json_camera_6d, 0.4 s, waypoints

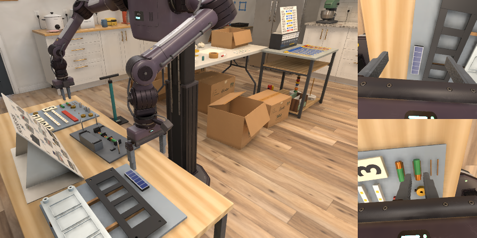R -693 -133 1501, 1 89 45, 71 -32 63, 22. L -97 122 778, 1 89 45, -71 33 -63, 110. Base. Camera 618, -1 -89 -46
{"right": {"position": [-0.693, -0.133, 1.501], "rotation": [-0.708, -0.316, 0.631, 0.706, -0.325, 0.629], "gripper": 0.022}, "left": {"position": [-0.097, 0.122, 0.778], "rotation": [0.707, 0.315, -0.633, -0.707, 0.328, -0.626], "gripper": 0.110}, "base": [0.000, 0.000, 0.000]}

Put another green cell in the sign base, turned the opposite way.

{"right": {"position": [-0.693, -0.100, 1.518], "rotation": [-0.708, -0.314, 0.632, 0.706, -0.327, 0.628], "gripper": 0.022}, "left": {"position": [-0.097, 0.122, 0.778], "rotation": [0.707, 0.316, -0.633, -0.707, 0.328, -0.627], "gripper": 0.110}, "base": [0.000, 0.000, 0.000]}
